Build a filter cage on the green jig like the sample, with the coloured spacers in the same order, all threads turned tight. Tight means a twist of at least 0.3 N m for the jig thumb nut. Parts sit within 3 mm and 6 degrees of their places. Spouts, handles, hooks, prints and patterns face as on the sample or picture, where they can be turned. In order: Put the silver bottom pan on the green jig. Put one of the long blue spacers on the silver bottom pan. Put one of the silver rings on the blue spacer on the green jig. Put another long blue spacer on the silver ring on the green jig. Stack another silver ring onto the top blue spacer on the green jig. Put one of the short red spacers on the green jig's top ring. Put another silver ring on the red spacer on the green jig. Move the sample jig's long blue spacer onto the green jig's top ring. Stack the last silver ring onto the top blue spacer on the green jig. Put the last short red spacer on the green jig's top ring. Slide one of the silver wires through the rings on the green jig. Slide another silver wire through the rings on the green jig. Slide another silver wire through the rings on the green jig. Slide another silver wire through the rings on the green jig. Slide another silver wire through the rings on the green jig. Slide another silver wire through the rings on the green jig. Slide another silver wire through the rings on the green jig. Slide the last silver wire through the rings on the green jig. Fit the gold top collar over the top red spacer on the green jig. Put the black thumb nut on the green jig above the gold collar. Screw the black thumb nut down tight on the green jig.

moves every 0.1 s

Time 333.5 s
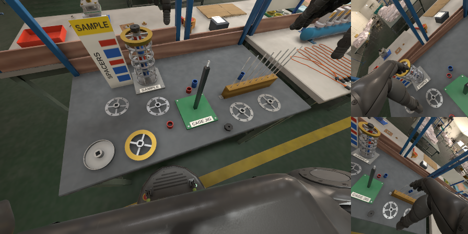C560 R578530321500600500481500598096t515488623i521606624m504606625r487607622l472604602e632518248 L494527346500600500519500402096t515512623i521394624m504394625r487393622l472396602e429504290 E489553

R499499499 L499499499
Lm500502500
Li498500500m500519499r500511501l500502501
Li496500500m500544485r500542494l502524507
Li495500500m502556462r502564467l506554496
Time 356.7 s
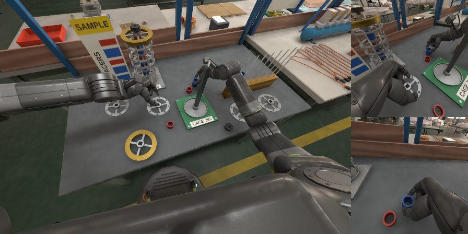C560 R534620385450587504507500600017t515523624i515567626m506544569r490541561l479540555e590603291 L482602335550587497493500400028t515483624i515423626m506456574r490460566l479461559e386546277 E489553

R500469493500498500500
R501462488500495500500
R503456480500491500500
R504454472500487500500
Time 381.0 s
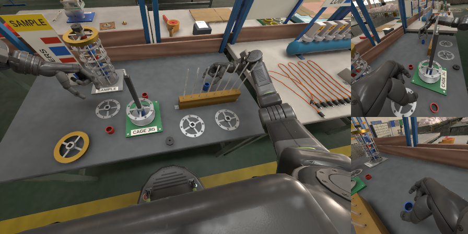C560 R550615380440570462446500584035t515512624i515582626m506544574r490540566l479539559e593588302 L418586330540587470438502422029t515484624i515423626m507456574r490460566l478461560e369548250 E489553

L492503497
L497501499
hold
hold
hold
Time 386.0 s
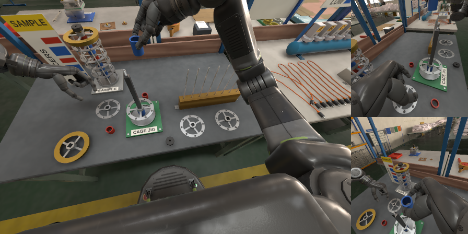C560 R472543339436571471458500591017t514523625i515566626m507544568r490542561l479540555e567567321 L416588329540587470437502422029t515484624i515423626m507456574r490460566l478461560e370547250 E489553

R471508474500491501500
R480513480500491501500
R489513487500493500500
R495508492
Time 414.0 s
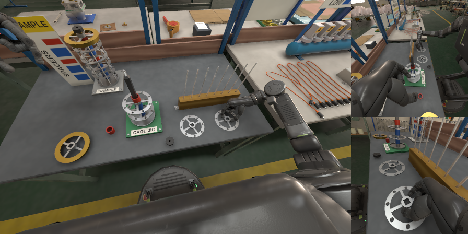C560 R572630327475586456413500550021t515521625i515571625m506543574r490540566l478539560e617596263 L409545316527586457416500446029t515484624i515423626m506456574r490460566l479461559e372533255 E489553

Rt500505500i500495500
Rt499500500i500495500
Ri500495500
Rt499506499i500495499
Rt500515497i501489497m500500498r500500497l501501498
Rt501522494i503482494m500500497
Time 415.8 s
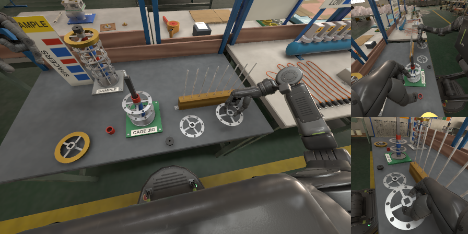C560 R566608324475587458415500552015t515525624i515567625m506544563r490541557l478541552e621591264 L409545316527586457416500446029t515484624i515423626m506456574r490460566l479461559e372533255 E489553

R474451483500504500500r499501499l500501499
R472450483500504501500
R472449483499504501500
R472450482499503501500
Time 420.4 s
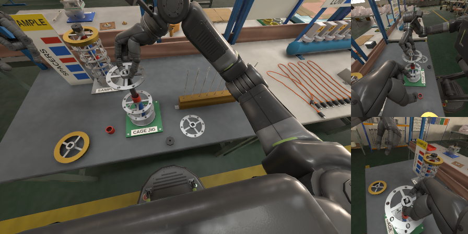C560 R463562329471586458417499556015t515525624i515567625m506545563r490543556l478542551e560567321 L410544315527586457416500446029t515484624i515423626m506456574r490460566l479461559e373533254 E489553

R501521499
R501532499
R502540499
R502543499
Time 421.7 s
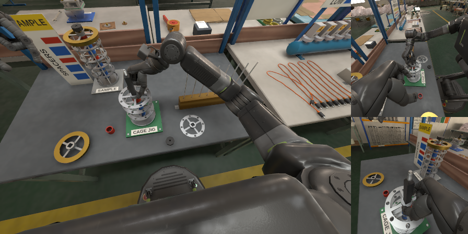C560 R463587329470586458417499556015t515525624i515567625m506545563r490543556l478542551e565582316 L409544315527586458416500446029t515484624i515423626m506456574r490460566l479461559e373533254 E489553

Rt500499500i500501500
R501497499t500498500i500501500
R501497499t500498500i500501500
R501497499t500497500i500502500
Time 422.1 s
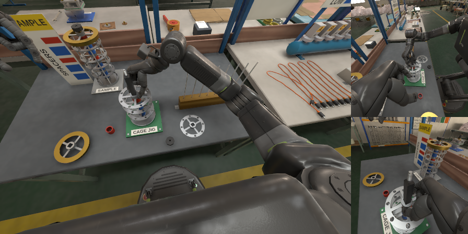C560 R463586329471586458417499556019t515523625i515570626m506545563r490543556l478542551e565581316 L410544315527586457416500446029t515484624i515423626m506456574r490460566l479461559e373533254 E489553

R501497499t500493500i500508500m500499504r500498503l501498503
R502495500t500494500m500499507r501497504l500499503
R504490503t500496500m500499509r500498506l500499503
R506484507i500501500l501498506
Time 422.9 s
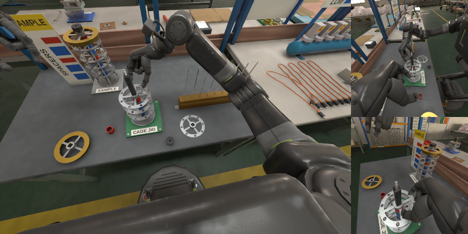C560 R468575336471586458417499556029t515516625i515577626m506543573r490540564l479539559e565575318 L410544315527586457416500446029t515484624i515423626m506456574r490460566l479461559e373533255 E489553

R507451509r500500502
R503447503r500500502
R502448499
R501454498
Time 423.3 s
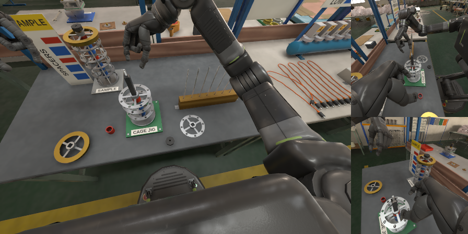C560 R469556339470586458417499556029t515516625i515577626m506543574r490540566l478539559e562563322 L409544315527586458416500446029t515484624i515423626m506456574r490460566l479461559e373533254 E489553

R502466499
R501478499
R501489499
hold
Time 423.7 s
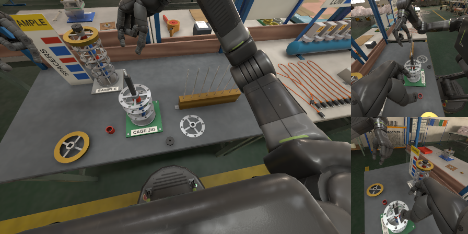C560 R469546338471586458417499556029t515516625i515577626m506543574r490540566l478539559e559556323 L410544315527586457416500446029t515484624i515423626m506456574r490460566l479461559e373533255 E489553

hold
hold
B500501500
B499505499
B497510497
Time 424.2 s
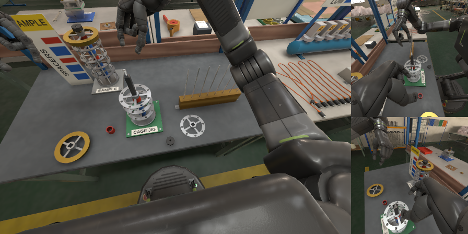C560 R469546338470586458417499556029t515516625i515577626m506543574r490540566l478539559e559556323 L409544315527586457416500446029t515484624i515423626m506456574r490460566l479461559e372533254 E489553

B496516496
B494522495
B493527494
B492532493
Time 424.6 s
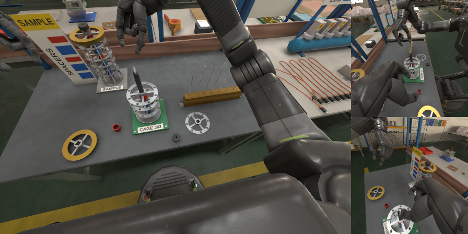C560 R469546338470586458417499556029t515516625i515577626m506543574r490540566l478539559e560556324 L409544315527586458416500446029t515484624i515423626m506456574r490460566l479461559e374533255 E489553

B491537492
B490541490
B489545489
R501499499 B488549489
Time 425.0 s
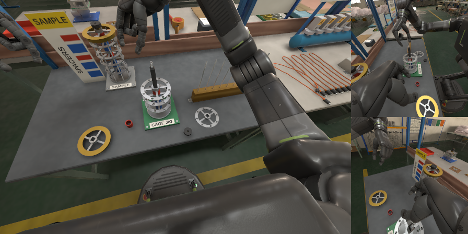C560 R469546338470586458417499556029t515516625i515577626m506543574r490540566l478539559e561556325 L409544315527586457416500446029t515484624i515423626m506456574r490460566l479461559e374533255 E489553

B487552488
B486556487
B486559487
B485561486
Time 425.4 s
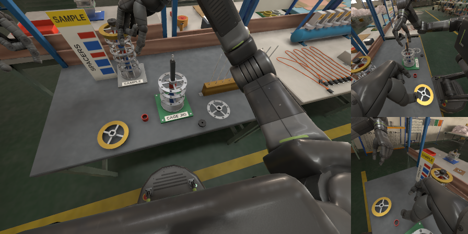C560 R469546338470586458417499556029t515516625i515577626m506543574r490540566l478539559e562556325 L409544315527587458416500446029t515484624i515423626m506456574r490460566l479461559e375533255 E489553

B485563486
B484564485
B484566485
B484566484
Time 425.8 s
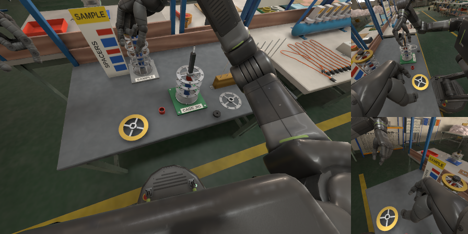C560 R469546339470586458417499556029t515516625i515577626m506543574r490540566l478539559e559556323 L409544315527586457416500446029t515484624i515423626m506456574r490460566l479461559e372533254 E489553

B484566485
B484566485
B484565485
B484564485
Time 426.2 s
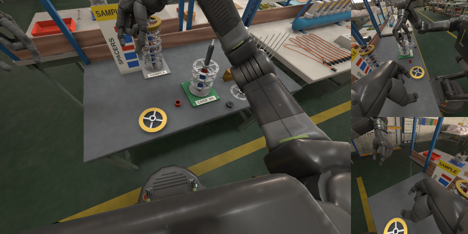C560 R469546339471586458417499556029t515516625i515577626m506543574r490540566l478539559e562556325 L410544315527586457416500446029t515484624i515423626m506456574r490460566l479461559e376533255 E489553

B485562486
B486560486
B486557487
B487553488
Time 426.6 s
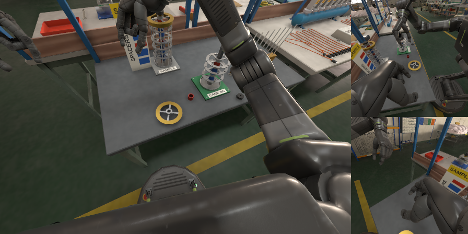C560 R469546339471586458417499556029t515516625i515577626m506543574r490540566l478539559e562556325 L410544315527586457416500446029t515484624i515423626m506456574r490460566l479461559e376533256 E489553

B487551488
B488548488
B489543490
B491538492
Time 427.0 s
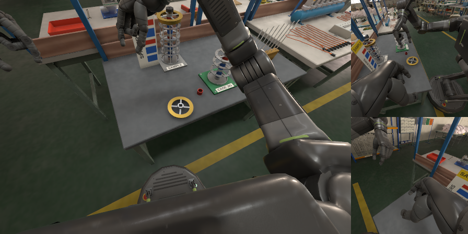C560 R470546339471586458417499556029t515516625i515577626m506543574r490540566l478539559e562556325 L410544315527586458416500446029t515484624i515423626m506456574r490460566l479461559e375533256 E489553

B492534492
B493529493
B494525494
B495519496
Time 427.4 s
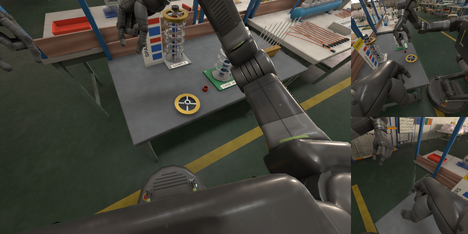C560 R470546339471586458417499556029t515516625i515577626m506543574r490540566l478539559e561556324 L410544315527586457416500446029t515484624i515423626m506456574r490460566l479461559e374533255 E489553

B496513497
B498508498
hold
B500503495
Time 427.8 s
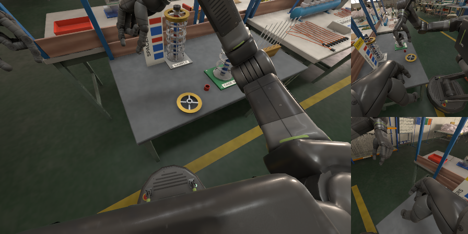C560 R470546339471586458417499556029t515516625i515577626m506543574r490540566l478539559e560556324 L410544316527586458416500446029t515484624i515423626m506456574r490460566l479461559e373533255 E489553

B499507489
B498512480
B497517473
B496521466
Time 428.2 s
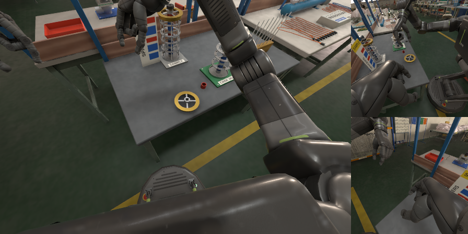C560 R469546338470586458417499556029t515516625i515577626m506543574r490540566l478539559e559556324 L409544315527586458416500446029t515484624i515423626m506456574r490460566l479461559e373533253 E489553

B496525460
B496529453
B495533447
B495537441
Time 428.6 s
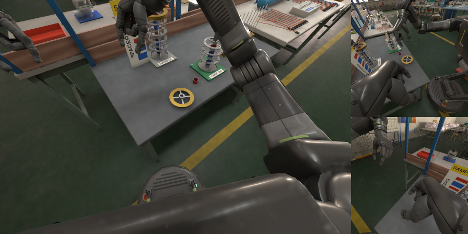C560 R469546339470586458417499556029t515516625i515577626m506543574r490540566l478539559e559556325 L409544315527586457416500446029t515484624i515423626m506456574r490460566l479461559e373533252 E489553

B495540436
B495543431
B494545427
B494547424
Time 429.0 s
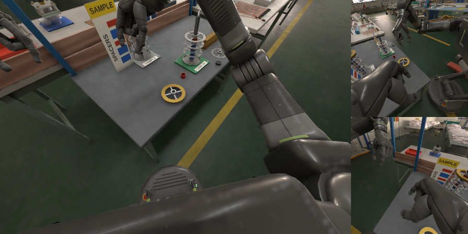C560 R469546339470586458417499556029t515516625i515577626m506543574r490540566l478539559e559556326 L409544315527586457416500446029t515484624i515423626m506456574r490460566l479461559e374533252 E489553

B494550420
B495551418
B495552417
B494552416
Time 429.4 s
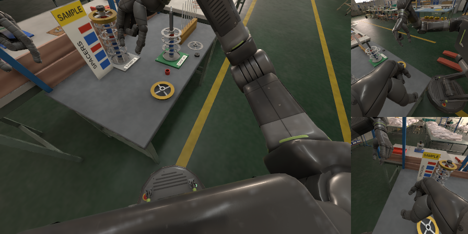C560 R469546339470586458417499556029t515516625i515577626m506543574r490540566l478539559e559556326 L409544316527586457416500446029t515484624i515423626m506456574r490460566l479461559e374533252 E489553

B494552416
B494553415
B494552416
B494551419
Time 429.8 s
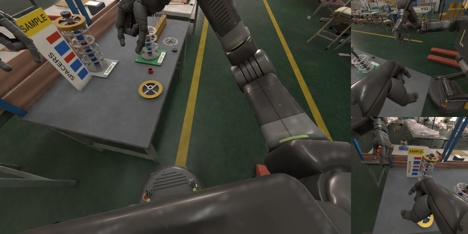C560 R469546339471586458417499556029t515516625i515577626m506543574r490540566l478539559e559556326 L409544315527586458416500446029t515484624i515423626m506456574r490460566l479461559e374533252 E489553

B495549422
B495547424
B495545427
B495542432
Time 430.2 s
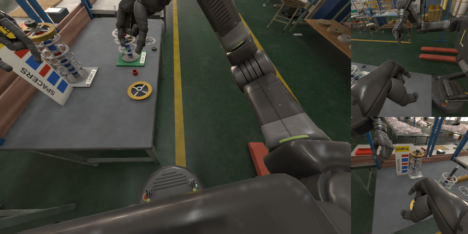C560 R469546339470586458417499556029t515516625i515577626m506543574r490540566l478539559e559556326 L410544316527586457416500446029t515484624i515423626m506456574r490460566l479461559e374533252 E489553

B495540436
B495536442
B495533447
B495529453
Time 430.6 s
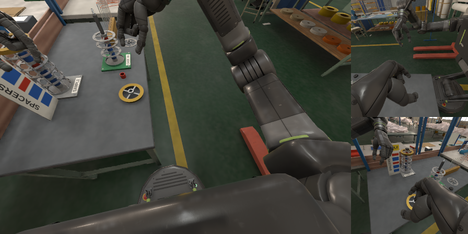C560 R469546339470586458417499556029t515516625i515577626m506543574r490540566l478539559e560556325 L410544315527586457416500446029t515484624i515423626m506456574r490460566l479461559e374533253 E489553

B496525460
B497520468
B498516474
B498511481
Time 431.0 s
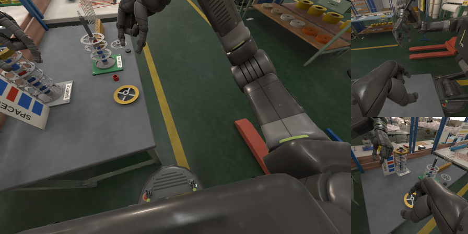C560 R470546339471586458417499556029t515516625i515577626m506543574r490540566l478539559e560556324 L410544315527586457416500446029t515484624i515423626m506456574r490460566l479461559e373533254 E489553

B499507488
hold
hold
B500500500
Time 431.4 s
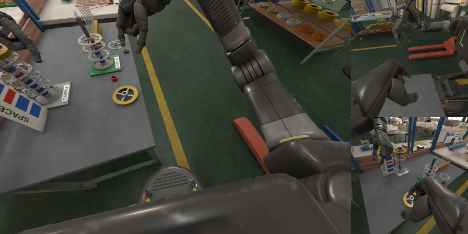C560 R469546339470586458417499556029t515516625i515577626m506543574r490540566l478539559e560556323 L410544315527586457416500446029t515484624i515423626m506456574r490460566l479461559e373533255 E489553

E510497
E534491
E567482
E599473
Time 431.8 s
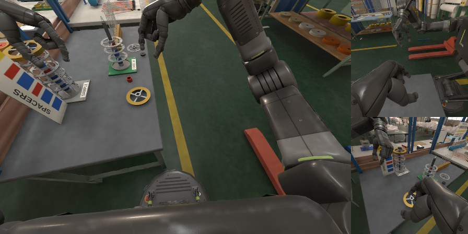C558 R487547341464586463428499569029t515516625i515577626m506543574r490540566l478539559e574557312 L424545328519586454408500461029t515484624i515423626m506456574r490460566l479461559e378534275 E499551

E622466
E629464
E619467
E593475
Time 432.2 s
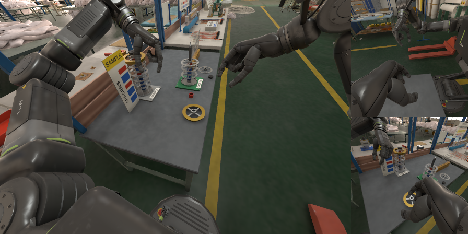C548 R543549331450586486472499596029t515516625i515577626m506543574r490540566l478539559e603559262 L483548351494586450401500512029t515484624i515423626m506456574r490460566l479461559e415537328 E529542

E557485
hold
hold
hold
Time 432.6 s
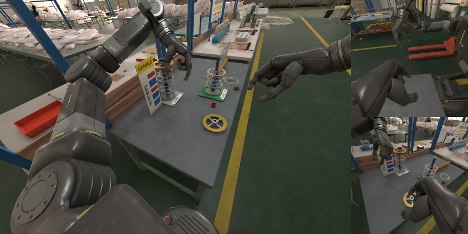C546 R557550323449586493486499599029t515516625i515577626m506543574r490540566l478539559e607560246 L500548352487586452404500526029t515484624i515423626m506456574r490460566l479461559e430537338 E537540

hold
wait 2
L498497501500498500500
L495496505501496500500
L488492512501491499500
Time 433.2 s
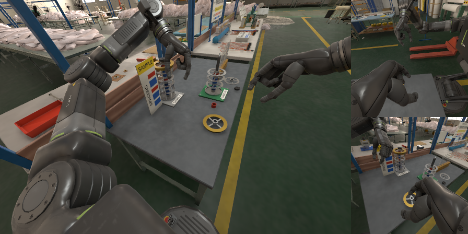C546 R557550323449586494486499599029t515516625i515577626m506543574r490540566l478539559e607560246 L499548354488587452403500523029t515484624i515423626m506456574r490460566l479461559e429537338 E537540

L483490519502487498500
L478487525502483498500
L476485528502481497500
L475484529503480497500
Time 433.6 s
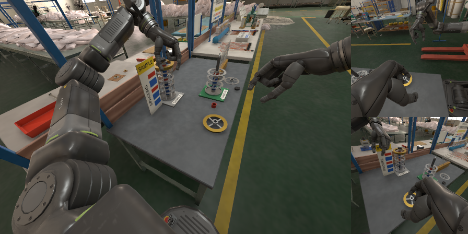C546 R557550323449586494486499599029t515516625i515577626m506543574r490540566l478539559e607560246 L491543364503588452400503500029t515484624i515423626m506456574r490460566l479461559e424537336 E537540

L475485529503480498500
L475485529503480498500e489494494
L475485530502480498500e491494494
L475485530503480497500e491494494
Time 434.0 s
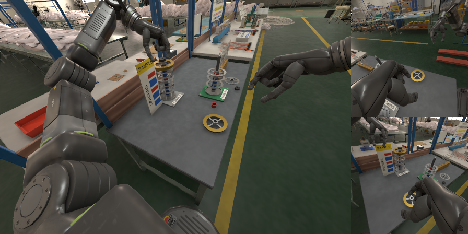C546 R557550323449586494486499599029t515516625i515577626m506543574r490540566l478539559e607560246 L482538377518589458404506473029t515484624i515423626m506456574r490460566l479461559e419535333 E537540

L475485529503480498500
L474487529503480498500
L474490530503480499500
L472494533503480499500
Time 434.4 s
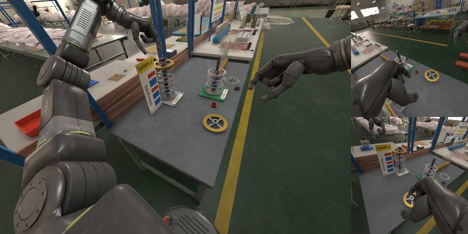C546 R557550323449586494486499599029t515516625i515577626m506543574r490540566l478539559e607560246 L472533389530590468415510448029t515484624i515423626m506456574r490460566l479461559e417534332 E537540

L472498534503480500500
L471501535503479500500
L471502535504479501500
L470503536504479501500
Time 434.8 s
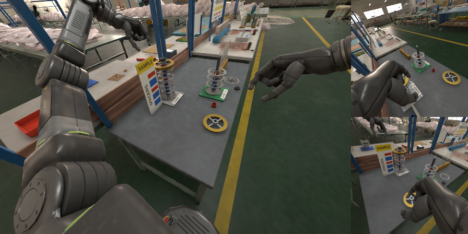C546 R557550323449586494486499599029t515516625i515577626m506543574r490540566l478539559e607560246 L460534404538591481433513427029t515484624i515423626m506456574r490460566l479461559e416533331 E537540

L471503535504480501500e504493502
L474507532503482500500e504496502
L478511527502485500500e503499500
L485521520501489500500
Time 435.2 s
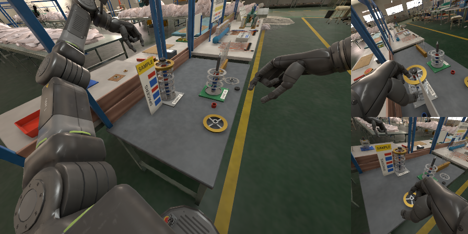C546 R558550323449586494486499599029t515516625i515577626m506543574r490540566l478539559e607560246 L451539418541591492451515414029t515484624i515423626m506456574r490460566l479461559e418532332 E537540

L491528513500492500500
L496535506499495500500
L499538502498498499500
L501539501498499498500
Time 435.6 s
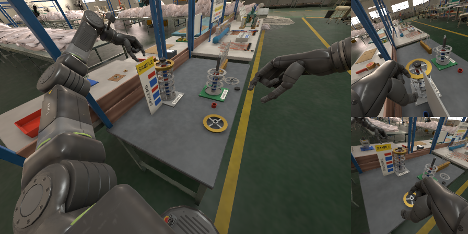C546 R558550323449586494486499599029t515516625i515577626m506543574r490540566l478539559e607560246 L449553421542591493456513411029t515484624i515423626m506456574r490460566l479461559e414538331 E537540

L501540501498499498500
L501539501497499498500
L500539500497499499500
L500539500498499499500
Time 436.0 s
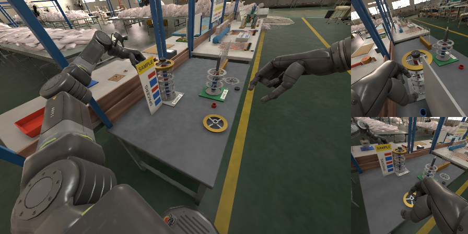C546 R558550323449586494486499599029t515516625i515577626m506543574r490540566l478539559e607560246 L450569422544589490457511410029t515484624i515423626m506456574r490460566l479461559e411545330 E537540

L500540500498498499500
L500539501497498498500
L501539501497499498500e504509503
L501535501498499499500
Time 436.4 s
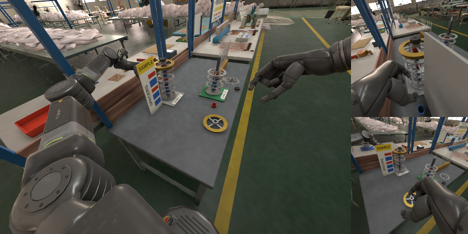C546 R558550323449586494486499599029t515516625i515577626m506543574r490540566l478539559e607560246 L450585423546588487459508409029t515484624i515423626m506456574r490460566l479461559e411550330 E537540

L501531501499499499500
L500522500499499499500
L500513499
L500504499
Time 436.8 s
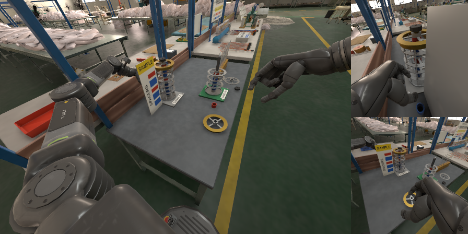C546 R558550323449586494486499599029t515516625i515577626m506543574r490540566l478539559e607560246 L450594423547587487460507409029t515484624i515423626m506456574r490460566l479461559e412552331 E537540

L500500498
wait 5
L501498498
hold
L501498498
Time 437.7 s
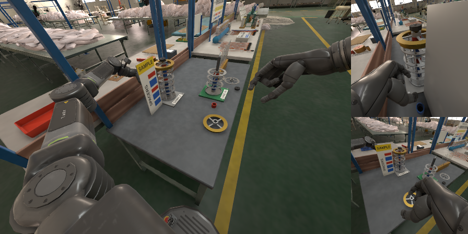C546 R558550323449586494486499599029t515516625i515577626m506543574r490540566l478539559e607560246 L450594423547587487460507408029t515484624i515423626m506456574r490460566l479461559e412553331 E537540

hold
hold
L500501497t500503500i500496500
L500505496499501500500
L499512494
